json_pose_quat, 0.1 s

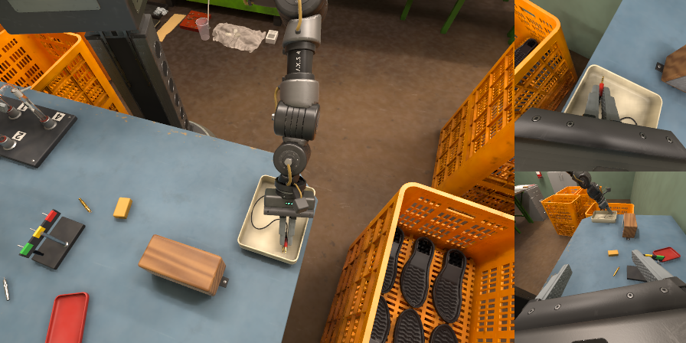R 441 -103 247, 14 90 -42, 98 -8 16, 110. L 640 550 37, 64 -6 -77, -9 -100 0, 7. Camera 847 501 727, -50 -2 -87, 1 100 -3
{"right": {"position": [0.441, -0.103, 0.247], "rotation": [0.314, -0.590, -0.602, -0.437], "gripper": 0.110}, "left": {"position": [0.640, 0.550, 0.037], "rotation": [0.017, 0.939, -0.043, 0.341], "gripper": 0.007}}

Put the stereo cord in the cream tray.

{"left": {"position": [0.641, 0.549, 0.030], "rotation": [0.017, 0.939, -0.043, 0.342], "gripper": 0.000}}
